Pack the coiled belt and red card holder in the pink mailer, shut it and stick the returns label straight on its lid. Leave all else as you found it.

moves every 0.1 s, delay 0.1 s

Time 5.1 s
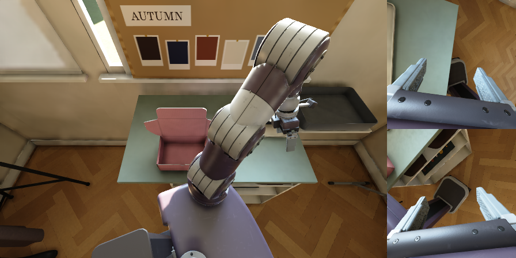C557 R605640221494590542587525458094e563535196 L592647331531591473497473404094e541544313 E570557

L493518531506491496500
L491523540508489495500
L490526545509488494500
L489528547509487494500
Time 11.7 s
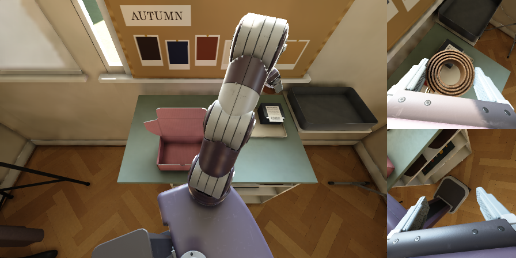C557 R605640221494590542587525458094e563535196 L588626392557577527542500409086e531546325 E570557

L483477470500504500500
L478487461500504500500
L473494455499504501500
L472498452499504501500
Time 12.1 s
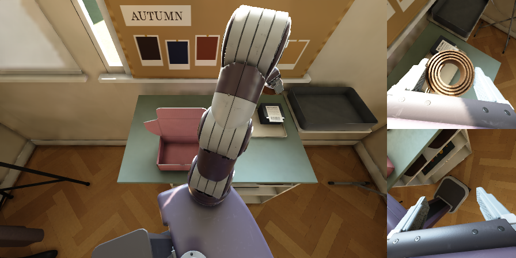C557 R605640221494590542587525458094e563535196 L580618378559577524537501407086e524539312 E570557

L472499451499504500500
L472499451499505500500
L472499452499505501500
L472500453499504501500
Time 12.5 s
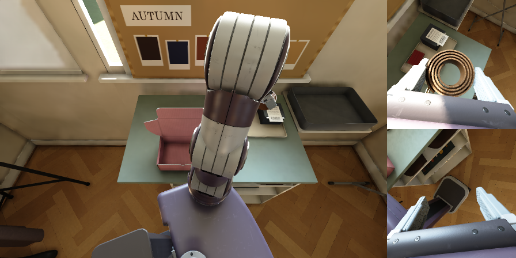C557 R605640221494590542587525458094e564535196 L568618358560577520531501405086e517534296 E570557

L471502454499504500500
L469507460499504500500
L467513468499504501500
L464520478499505501500
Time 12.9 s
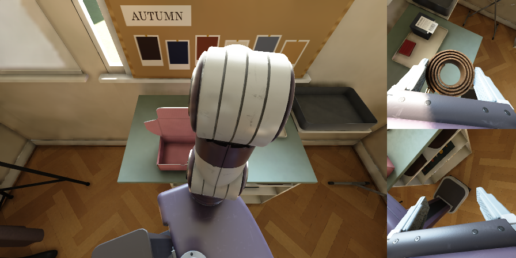C557 R605640221494590542587525458094e564535197 L555620340561577517526501403086e512533278 E570557

L462527485499505500500
L460532491499504500500
L459534494500503501500
L458535494500504501500
